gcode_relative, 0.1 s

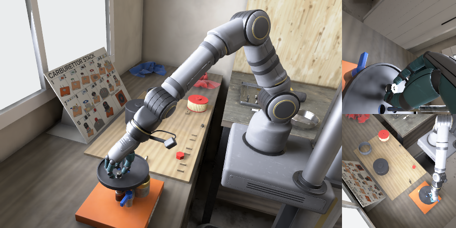R 441 343 967, 14 -10 -99, 57 82 -1, 10, tips 13 24 105, 13 55 105, 5 37 62. Base. Camera 209 779 1430, 21 -84 -49, -95 -29 9

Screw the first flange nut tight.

G91 G1 X-0.3 Y0.1 Z-0.4 A0.0 B0.0 C0.0 S5.8
M100 (thumb) 0.0 2.5 0.0
M100 (index) 0.1 -2.2 -0.1
